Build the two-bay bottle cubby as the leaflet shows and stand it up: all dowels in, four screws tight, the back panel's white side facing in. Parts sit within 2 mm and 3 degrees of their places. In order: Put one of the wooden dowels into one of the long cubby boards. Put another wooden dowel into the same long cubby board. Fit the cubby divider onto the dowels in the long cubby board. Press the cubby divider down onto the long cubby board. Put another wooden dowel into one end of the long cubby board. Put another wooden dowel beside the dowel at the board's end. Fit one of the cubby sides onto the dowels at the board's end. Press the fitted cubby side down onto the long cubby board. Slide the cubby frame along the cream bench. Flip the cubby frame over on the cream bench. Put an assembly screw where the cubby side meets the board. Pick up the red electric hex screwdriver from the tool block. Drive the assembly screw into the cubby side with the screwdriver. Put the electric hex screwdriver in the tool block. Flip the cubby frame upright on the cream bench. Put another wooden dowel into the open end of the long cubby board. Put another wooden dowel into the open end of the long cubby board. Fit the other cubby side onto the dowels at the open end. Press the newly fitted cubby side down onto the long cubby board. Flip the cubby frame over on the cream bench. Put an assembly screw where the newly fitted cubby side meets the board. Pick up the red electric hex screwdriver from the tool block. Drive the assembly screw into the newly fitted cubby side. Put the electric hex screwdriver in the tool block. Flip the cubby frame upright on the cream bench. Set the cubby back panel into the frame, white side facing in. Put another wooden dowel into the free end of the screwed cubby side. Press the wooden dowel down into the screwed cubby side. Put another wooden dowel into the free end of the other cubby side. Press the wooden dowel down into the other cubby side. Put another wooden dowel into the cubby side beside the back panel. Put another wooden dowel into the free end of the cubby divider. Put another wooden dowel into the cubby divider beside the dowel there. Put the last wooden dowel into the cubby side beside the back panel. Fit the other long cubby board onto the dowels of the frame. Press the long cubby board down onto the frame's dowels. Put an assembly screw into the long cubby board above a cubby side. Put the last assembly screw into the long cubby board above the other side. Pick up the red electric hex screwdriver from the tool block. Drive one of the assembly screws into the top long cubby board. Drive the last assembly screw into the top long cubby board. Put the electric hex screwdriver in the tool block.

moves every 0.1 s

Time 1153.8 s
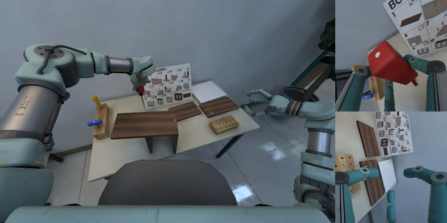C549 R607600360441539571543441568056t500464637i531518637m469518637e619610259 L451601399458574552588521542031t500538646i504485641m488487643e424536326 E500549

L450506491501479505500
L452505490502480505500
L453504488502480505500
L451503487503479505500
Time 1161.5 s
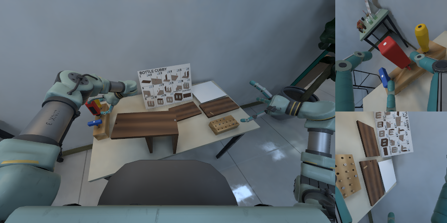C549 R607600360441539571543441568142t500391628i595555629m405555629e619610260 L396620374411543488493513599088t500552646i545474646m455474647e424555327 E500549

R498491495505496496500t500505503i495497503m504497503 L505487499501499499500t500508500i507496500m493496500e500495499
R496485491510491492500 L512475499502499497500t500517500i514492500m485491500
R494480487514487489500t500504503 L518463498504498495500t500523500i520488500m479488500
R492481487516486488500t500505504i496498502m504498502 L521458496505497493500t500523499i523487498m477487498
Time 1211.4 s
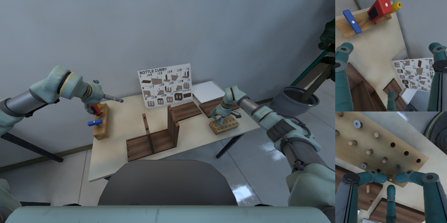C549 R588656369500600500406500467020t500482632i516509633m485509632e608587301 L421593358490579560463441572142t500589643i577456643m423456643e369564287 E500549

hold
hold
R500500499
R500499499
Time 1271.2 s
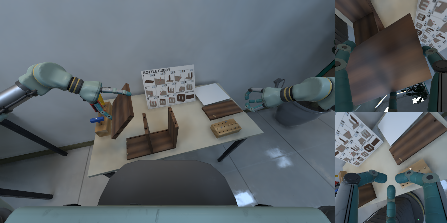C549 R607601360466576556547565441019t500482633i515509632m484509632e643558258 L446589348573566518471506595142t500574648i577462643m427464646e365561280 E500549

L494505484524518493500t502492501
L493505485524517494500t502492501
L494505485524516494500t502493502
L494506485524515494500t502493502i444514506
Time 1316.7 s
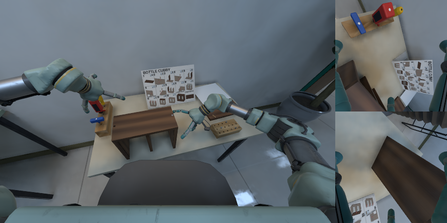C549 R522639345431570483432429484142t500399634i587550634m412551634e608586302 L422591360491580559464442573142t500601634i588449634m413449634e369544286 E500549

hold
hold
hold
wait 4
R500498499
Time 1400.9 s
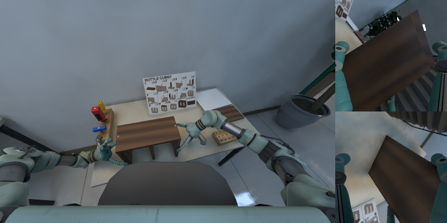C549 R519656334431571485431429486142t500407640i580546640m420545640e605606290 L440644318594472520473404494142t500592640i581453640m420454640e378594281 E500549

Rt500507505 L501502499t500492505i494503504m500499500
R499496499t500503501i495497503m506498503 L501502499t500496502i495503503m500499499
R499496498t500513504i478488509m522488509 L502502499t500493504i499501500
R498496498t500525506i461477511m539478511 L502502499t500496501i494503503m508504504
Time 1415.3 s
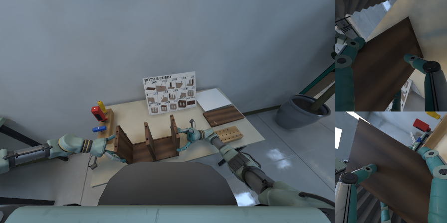C549 R514644333407470480471595492116t500457650i576519644m426520645e579625285 L438650317580559516443581487114t500540650i573480646m423477644e360571262 E500549

R499508498 L497501497
hold
Rt500502500
hold
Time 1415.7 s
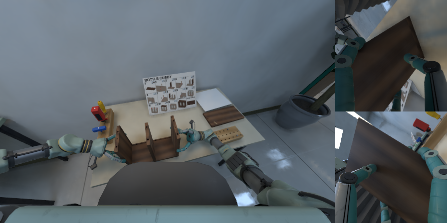C549 R514645332407469480470595492116t500456650i576519644m426520645e577624286 L438650317579559516443581487114t500540650i573480646m423478645e360571262 E500549

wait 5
Rt500501500i444486501m554486500 Lt500502500i443517499m559518501
R499499499t500491501i456493505m542492504 L497501498t500506500i452511501m550513503
R500498500t500472499i480507506m518506505 L496501498t500519498i472500502m531502504
R500496500t500472497i489513503m509513502 L496502497t500516497i477496501m526499502
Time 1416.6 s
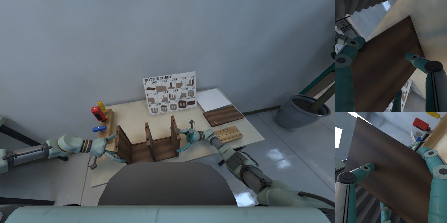C549 R513646332407470480471595492124t500446651i576520644m425520645e578624286 L438650317579559516442581487119t500547650i574480645m424478644e360571262 E500549

R501493500t500468494i496517502m502517501 L496502497t500518497i481492501m521495502
R502492500t500489497i489513502m511513502 L496500498t500519498i486489502m516491503
R503493499t500489497i495515501m506515501 Lt500524499i492484504m510487505
R502495499t500501501i490508503m511508504 L498497499t500513499i483485504m519488505
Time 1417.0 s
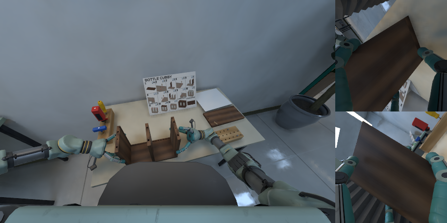C549 R514644333406472480473596493142t500420646i576539644m422539643e580624285 L437651316579560516442580487142t500573647i576470643m424469643e360571261 E500549

R502496498t500492497i497510500m504510501 L499497499t500508500i487485505m515487506
R502496498t500495498i495508500m506508501 L500498499t500501500i485491505m516491505
R501496498t500489494i501510496m501510497 L500498499t500509497i491488503m509488503
R501496498t500499500i495505501m508504502 Lt500508496i490488502m510488501
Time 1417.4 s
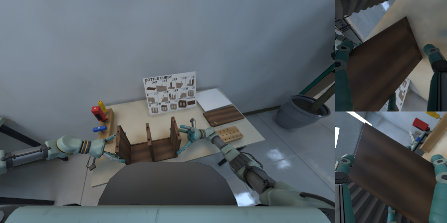C549 R515642333406472480473596493142t500412643i578549641m421549641e581624284 L436651316579559517442580487142t500582646i579457643m423458644e360571261 E500549

R500495498t500492495i502506496m500505497 L501498499t500515491i497485496m501484495
R500494498t500499499i498502499m504502500 L502499499t500502499i488493502m511491501
R499493498t500490492i505505492m496505493 Lt500507495i495493498m503491497
R499493498t500492494i507505493m494505493 L503500499t500508493i500491494m497493494
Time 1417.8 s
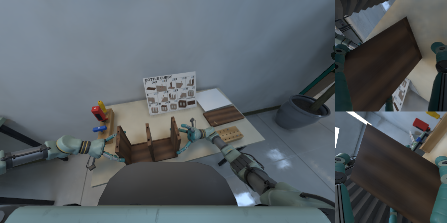C549 R514641333406472480473596493142t500406639i580554638m421554638e582625283 L436651316579559517442581487142t500591641i579447639m421447640e360571261 E500549

Ri508503493m492503493 Li502492493m496493493
Ri506496499m493496498 Li503495494m495496494
Rt500499499i504494500m495495500 Lt500502499i504499496m495499496
Rm496496500 Lt500501500i506503499m496505500
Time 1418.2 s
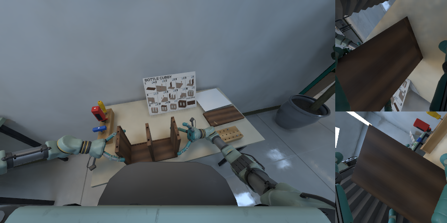C549 R514640333406472480473596493142t500399634i587553634m413553634e582625283 L437651316579559517442581488142t500600634i579441634m418442634e360571261 E500549

Li507504498m495506500
Li506505499m496506500
Li504506500
hold
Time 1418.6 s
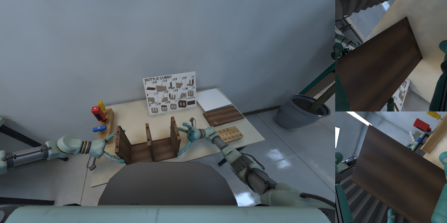C549 R514640333406472480473596493142t500399634i587551634m412551634e582625283 L436651316579559517442581487142t500601634i585447634m413449634e360571261 E500549

R501498499
hold
hold
R509490502 L491490497
R518480505 L481480496
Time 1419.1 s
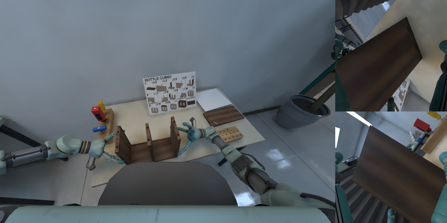C549 R515639333406472480473596493142t500399634i587551634m412551634e583625283 L435650316579559516442581487142t500601634i587450634m413449634e360571261 E500549

R527464507 L474462495
R530451507 L475448493
R528441506e528491493 L481439485
R526438505 L490439474
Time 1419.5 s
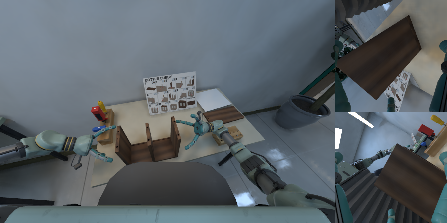C549 R523625335406472480473596493142t500399634i587551634m412551634e591622281 L428635314579560517442580487142t500601634i587450634m413449634e357561253 E500549

R521444503 L499450458
R516455501 L507463444
R510470500 L513476435e499468454
L516484430e502469454
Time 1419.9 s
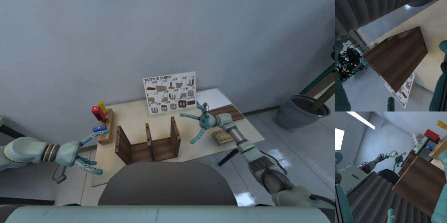C549 R528611336406473480474596493142t500399634i587550634m412551634e597620280 L429624297578560517442580487142t500601634i587450634m413449634e355549239 E500549

L517488429e505472456
L517489430e507471458
L515491439e508477464
L513492451
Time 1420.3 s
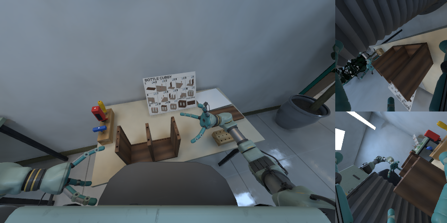C549 R528611337406472480473596493142t500399634i587550634m412551634e597619280 L433621276579559517442580487142t500601634i587450634m413449634e356540225 E500549

R501499499 L509495469
hold
hold
hold
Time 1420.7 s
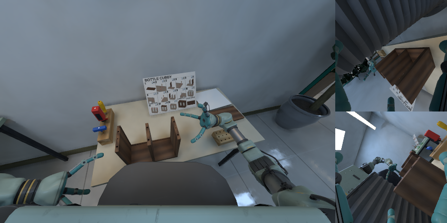C549 R528611337406472480473596493142t500399634i587550634m412551634e597619280 L435620271579559517442580488142t500601634i587450634m413449634e358537220 E500549

hold
hold
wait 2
R502499499 L500499498
hold
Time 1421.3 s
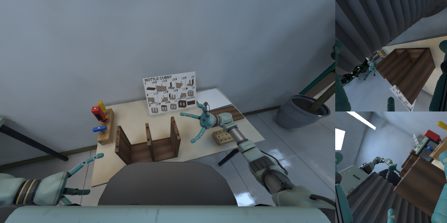C549 R528611337406472480473596493142t500399634i587550634m412551634e597619280 L435620271579559517442581488142t500601634i587450634m413449634e358537220 E500549

hold
hold
hold
B501495502
B504487505
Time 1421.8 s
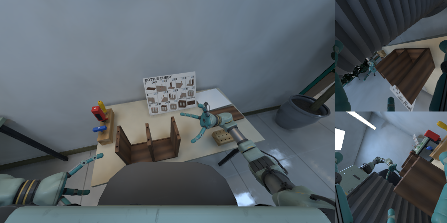C549 R529611337406472480473596493142t500399634i587550634m412551634e598619280 L435620271579559517442581487142t500601634i587450634m413449634e358537220 E500549

B507476508
B511467512
B513458515
B516450518
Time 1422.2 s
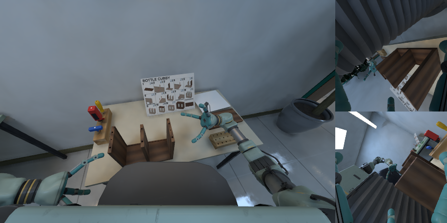C549 R530611337406472480473596493142t500399634i587550634m412551634e599619280 L436620271579559517442581487142t500601634i587450634m413449634e359537221 E500549

B518444520
B520439522
B521435524
B522432525
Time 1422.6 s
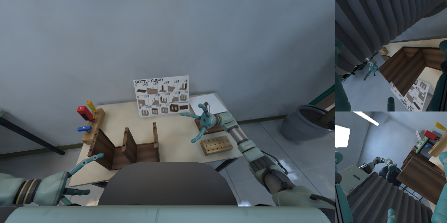C549 R529611337406472480473596493142t500399634i587550634m412551634e598619280 L435620271579559517442581488142t500601634i587450634m413449634e358537220 E500549

B522431525
L501499499 B522432524
B521434524
B520438523
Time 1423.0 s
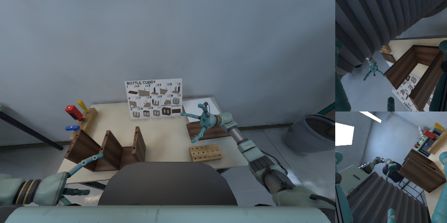C549 R528611337406472480473596493142t500399634i587550634m412551634e597619280 L434620271579559517442580487142t500601634i587450634m413449634e357537220 E500549

B518443521
B516449518
B514456516
B511465513
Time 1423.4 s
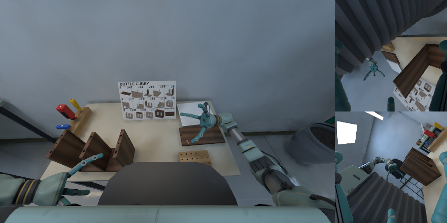C549 R528611337406472480473596493142t500399634i587550634m412551634e596619280 L434620270579560517442580487142t500601634i587450634m413449634e357537220 E500549

B508474510
B505484506
hold
hold
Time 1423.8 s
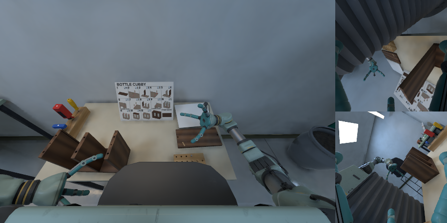C549 R528611336406472480473596493142t500399634i587550634m412551634e596619279 L434620270579560517442580487142t500601634i587450634m413449634e356537219 E500549

hold
hold
hold
hold
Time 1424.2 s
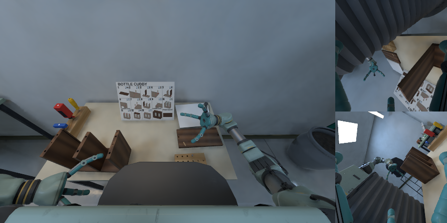C549 R529611337406472480473596493142t500399634i587550634m412551634e598619280 L435620271579559517442581488142t500601634i587450634m413449634e358537220 E500549

hold
hold
hold
R502498499500501500500t500502501i499499501 L499497499t500499501i499501501m501501501
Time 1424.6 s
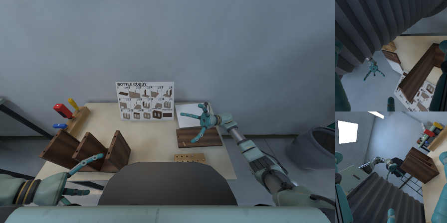C549 R528611337406472480473596493142t500399634i587550634m412551634e597619280 L435620271579559517442580487142t500601634i587450634m413449634e358537220 E500549

R511493501500505498500t500510507i492495507m507496505 L496486501501501500500t500491507i492505507m508505507
R523489503500510496500t500512509i489494509m510494508 L492473505502501501500t500488509i489506509m511507509
R532487504499514495500t500511508i489494509 L489462510504502502500t500488508i489506508m510506508
R537490504499517494500t500510507i489494508m511494508 L489457515505503502500t500488507i489506508m510506508
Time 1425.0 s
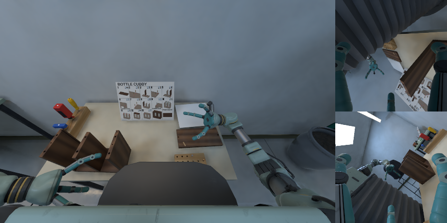C549 R533609338404475487476597495142t500410642i579545642m420546640e602619276 L433614272579560517441580489142t500590642i578455642m422455642e359533216 E500549

R538495505499519493500t500510504i489493505m511494506 L493458523507504503500t500490504i490506505m510506505
R538501506499521492500t500509503i488493503m511493505 L497462531508505503500t500492503i490506503m511507503
R537506507499522491500t500508501i489494501m510494502 L502467537509505503500t500494501i490506501m512507501e495507513
R536511507499522491500t500504500i490494500m511493501 L506472540510506504500t500496500i489506500m510506500
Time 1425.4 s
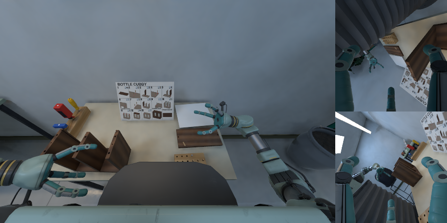C549 R545609341402483509483599498138t500422647i564537647m433539647e610618266 L431602281577561517438579498137t500579647i566462647m435463647e360530216 E500549

R535515506499522490500t500503500i490495500m510494500 L509477540510506504500t500495500i490506500m510506500
R534518506499522490500t500505500i491495500m510494500 L512481540511506504500t500492500i490506500m510506500
R533520506499522490500t500510500i490494500m510494500 L516484543511507504500t500490500i490506500m510506500
R531522506499522490500t500510500i490494500m510494500 L519486547513507505500t500491500i490506500m510506500
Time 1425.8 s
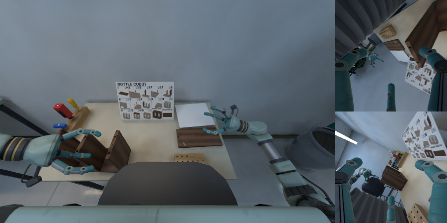C549 R555614343405494532494600499114t500429647i553531647m445531647e615617254 L434596294576563519435575511112t500569647i553469647m447470647e357535225 E500549

R530525507499522490500t500509500i491494500m510494500 L521488548513508505500t500491500i490506500m510506500
R528527507499522489500t500508500i490494500m510494500 L522490547513507505500t500492500i490506500m510506500
R526528508499522489500t500509500i490494500m510494500 L523493545512507505500t500491500i490506500m510506500
R525529508499522489500t500509500i490494500m510494500 L525495544512508506500t500491500i490506500m510506500
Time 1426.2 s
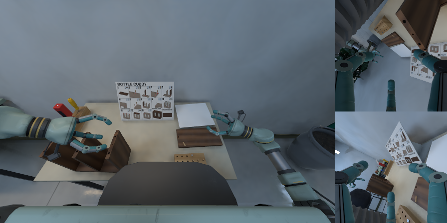C549 R565623346416505554505600498088t500441647i541524647m457524647e617617245 L441593309574564521433569527086t500559647i541476647m459477647e355546241 E500549

R523530508499521489500t500510500i489494500m510494500 L527497545513508506500t500490500i489506500m511506500
R522531509499521489500t500510500i489494500m511494500 L529498547514509507500t500490500i489506500m511506500e512539565
R520532510498520489500t500509500i490495500m511494500 L529500545513508507500t500490500i489506500m511506500
R519533510498520490500t500511500i495497500m505498500 L529501542513508507500t500488500i490505500m506503500
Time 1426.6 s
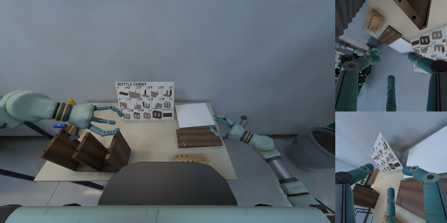C549 R572633350431515571516599494062t500453647i529517647m469518647e615619238 L449593324572566523432559543059t500546647i529483647m471484647e358559260 E500549

R517534511498519490500t500512500i497498500m505498500 L531503542513509507500t500488500i495503500m505503500
R515534511498519490500t500513500e489510495 L534505543514510507500t500487500i496502500m504502500
R512534513498518490500t500504499i494497498m506496498 L535506542513510507500t500487500
R510535514498518490500t500515495i480488491m521488491 L534508539513509507500t500490497i487508495m513508495
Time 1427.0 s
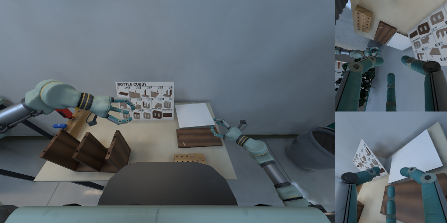C549 R578645354449524583525596487046t500466647i525515647m474515647e612621236 L459595337569568525433548557040t500531647i523487647m477487647e365566278 E500549

R507535515498517490500t500505499i496497499m505497499 L534509537513509508500t500497500i500501500m501500500
R505534516498516490500t500515496i487493494m513492494 L536511537513510508500t500499500
R502532517498514491500t500496502i512507504m488506504 L537513537513510508500
R500530517498513492500 L537514535513510508500i503498501
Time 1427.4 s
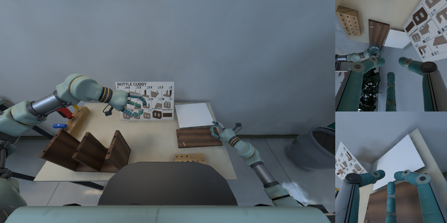C549 R580656360467530589532593480021t500477644i514508642m486508642e606626238 L470598349567570527437534570035t500526647i522488646m479487647e375571293 E500549

R499521512t500493503 L537515533513510508500
Ri505503502 L537516531512510508500m499500500
L539518530512510508500
L540520530513510508500
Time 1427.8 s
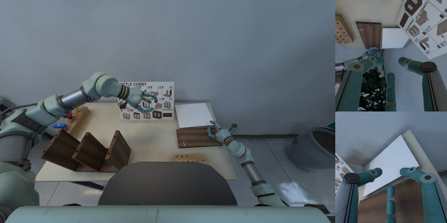C549 R580662363475533591534591477043t500470647i526515647m474514646e598631239 L482604359564572528443519580036t500526647i522487647m478487647e387573304 E500549

L539521528512510508500
R500499499 L537522525511510508500e538505526
L538524523511510508500e540505525
L539527523512510508500e543506524
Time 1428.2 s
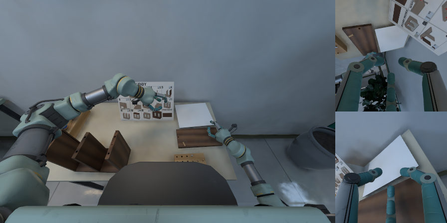C549 R580662363475533591534591476044t500470647i526515647m474515646e598631239 L494611368561573530452504588036t500526647i523487647m477487647e399575313 E500549

L539529521511510508500
L537529518511509507500
L535529516510509507500
L533531513509508507500
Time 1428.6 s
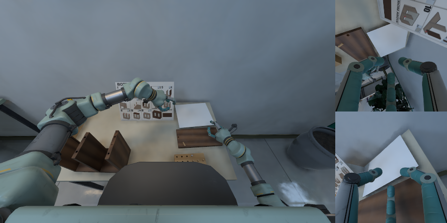C549 R580662363475533591534591476044t500470647i526515647m474515646e597631239 L506621375559574532462490592036t500526647i523487647m477487647e411578319 E500549

L533534512509509507500
L533538511509509507500
L531539509508508506500
L528539507507507506500
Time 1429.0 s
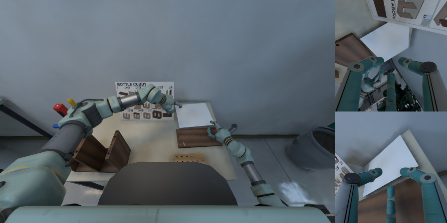C549 R580662363475533591534591476044t500470647i526515647m474515646e597631239 L517633379556576534472479594036t500526647i523487647m477487647e424583321 E500549

L524539505506506505500
L521541504506505504500
L518547502505505504500
L516551501505504503500
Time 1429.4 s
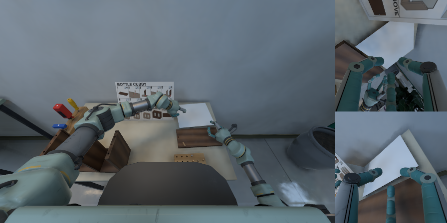C549 R580662363475533591534591476044t500470647i526515647m474515646e597631239 L524646381555576535480472594036t500526647i523487647m477487647e434589321 E500549

L512550500504503503500
L509543500503502502500
L504528499
L501514499
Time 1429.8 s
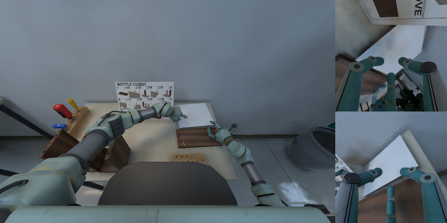C549 R580662363475533591534591476044t500470647i526515647m474515646e597631239 L527661381554577536484468593036t500526647i523487647m477487647e443596318 E500549

hold
L499500499
hold
hold
hold
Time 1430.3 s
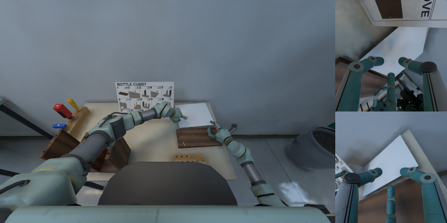C549 R580662363475533591534591476044t500470647i526515647m474515646e597631239 L528662381554576536484468593036t500526647i523487647m477487647e443597317 E500549

hold
R498498499
L498497499
hold
R498498500
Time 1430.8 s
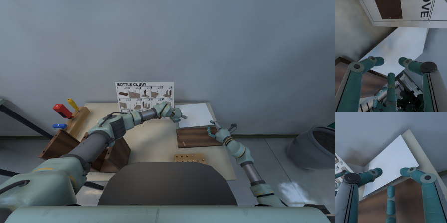C549 R580662363475533591534591476044t500470647i526515647m474515646e597631239 L527662381554576536484468593036t500526647i523487647m477487647e443597317 E500549

hold
hold
hold
hold
L499507498
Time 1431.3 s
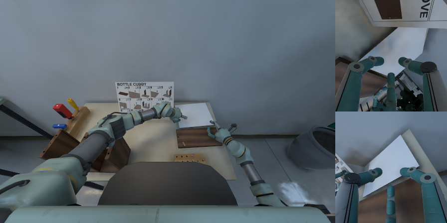C549 R579662363475533591534591476044t500470647i526515647m474515646e597631239 L527662381554576536484468593036t500526647i523487647m477487647e443597317 E500549

L499515498
L499520498
L499518498
L500515499
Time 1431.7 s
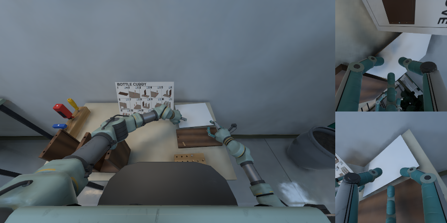C549 R579662363475533591534591476044t500470647i526515647m474515646e597631239 L527668381554577536484468593036t500526647i523487647m477487647e445599316 E500549

L500512499
L499511498
L499510498
L499509498
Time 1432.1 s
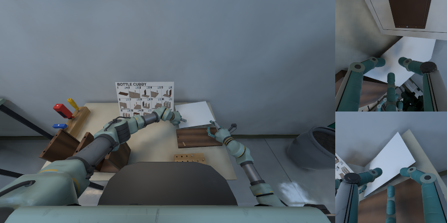C549 R579662363475533591534591476044t500470647i526515647m474515646e597631240 L527672382554576536484468593034t500526647i519489645m477487647e448601315 E500549

Li504498501
Li505497502
hold
L499499498i506497502
Li506496502
R499499500 Li507496502
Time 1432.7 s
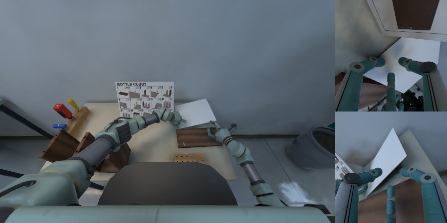C549 R579662363475533591534591476044t500470647i526515647m474515646e597631240 L528672382554576536484468593034t500526647i520489646m477487647e449602314 E500549

R499503507500501501500
R498507515500501502500 Li507495503
R495509522 Li508495503
R494509526
